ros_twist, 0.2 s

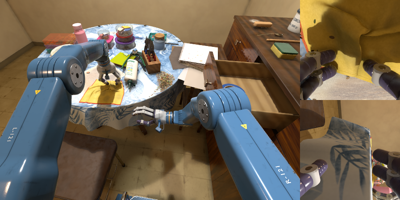R 554 137 730, 0 99 -17, 0 17 99, 59, tips 0 -39 145, 12 37 147, -12 37 147. L 741 326 778, 16 0 -99, -33 94 -5, 34, tips 0 26 145, 12 -26 146, -12 -25 147. Head 9 47. Camera 153 11 1320, 66 10 -74, 15 -99 0

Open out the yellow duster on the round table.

right_twist: {linear: {x: 0.000, y: 0.000, z: 0.000}, angular: {x: 0.00, y: 0.00, z: 0.00}}
right_gripper: {position: 0.060}
right_thumb: {thumb_x: 0.000, thumb_y: 0.000, thumb_z: 0.000}
right_index: {index_x: 0.000, index_y: 0.000, index_z: 0.000}
right_middle: {middle_x: 0.000, middle_y: 0.000, middle_z: 0.000}
left_twist: {linear: {x: 0.004, y: 0.000, z: 0.001}, angular: {x: 0.02, y: -0.05, z: -0.02}}
left_gripper: {position: 0.044}
left_thumb: {thumb_x: 0.000, thumb_y: 0.008, thumb_z: 0.000}
left_index: {index_x: 0.000, index_y: 0.000, index_z: 0.000}
left_middle: {middle_x: 0.000, middle_y: -0.009, middle_z: 0.000}
head: {pan: 0.00, tilt: 0.00}
